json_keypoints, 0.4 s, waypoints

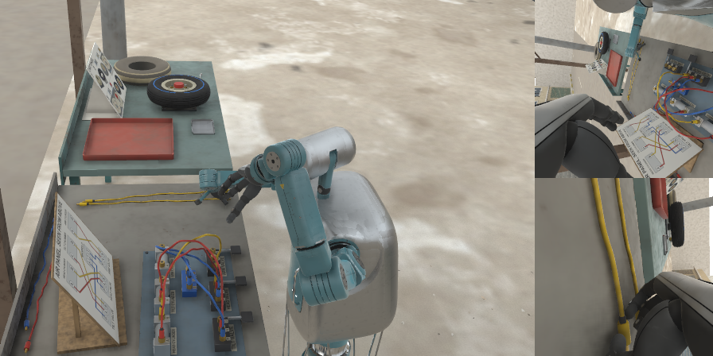R 299 -638 840, -58 -13 -81, 22 -98 0, 13, tips 17 27 106, 17 67 107, 7 43 74. L 387 277 1392, 58 5 -81, 0 100 6, 96, tips 15 12 123, 21 -106 124, 4 -106 125. Base. Camera 524 1482 2153, -16 -86 -49, -99 14 7
{"right": {"points": [368.2, -622.8, 936.8, 295.3, -621.9, 840.0, 302.5, -654.0, 839.9], "thumb": [16.9, 27.1, 106.4], "index": [17.3, 66.6, 107.3], "middle": [6.6, 43.4, 73.7]}, "left": {"points": [317.5, 271.1, 1489.6, 387.6, 334.9, 1395.9, 387.3, 219.2, 1388.7], "thumb": [15.2, 12.0, 123.1], "index": [21.2, -105.7, 124.2], "middle": [4.1, -106.3, 125.3]}, "base": [0.0, 0.0, 0.000]}

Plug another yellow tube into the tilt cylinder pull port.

{"right": {"points": [365.4, -623.4, 932.3, 293.1, -625.7, 835.7, 298.9, -651.3, 835.5], "thumb": [17.8, 32.4, 106.0], "index": [17.4, 62.3, 107.8], "middle": [6.6, 43.3, 73.2]}, "left": {"points": [317.6, 270.5, 1489.3, 387.7, 334.4, 1395.7, 387.5, 218.6, 1388.4]}}
